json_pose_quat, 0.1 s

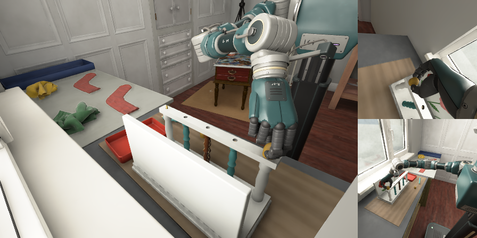R 617 61 211, -1 0 -100, 82 58 -1, 19, tips 16 28 124, 24 62 126, 7 62 125, -10 40 60, -21 40 54. Base. Camera 952 133 484, -59 -59 -55, -68 73 -5
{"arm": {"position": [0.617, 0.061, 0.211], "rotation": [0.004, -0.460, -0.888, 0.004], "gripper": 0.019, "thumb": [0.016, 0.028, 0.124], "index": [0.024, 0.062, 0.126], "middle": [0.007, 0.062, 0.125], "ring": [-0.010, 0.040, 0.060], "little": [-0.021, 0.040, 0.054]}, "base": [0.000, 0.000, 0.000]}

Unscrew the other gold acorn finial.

{"arm": {"position": [0.618, 0.061, 0.212], "rotation": [0.002, -0.260, -0.965, 0.000], "gripper": 0.004, "thumb": [0.017, 0.050, 0.117], "index": [0.022, 0.051, 0.122], "middle": [0.006, 0.054, 0.122], "ring": [-0.010, 0.040, 0.058], "little": [-0.021, 0.040, 0.053]}}
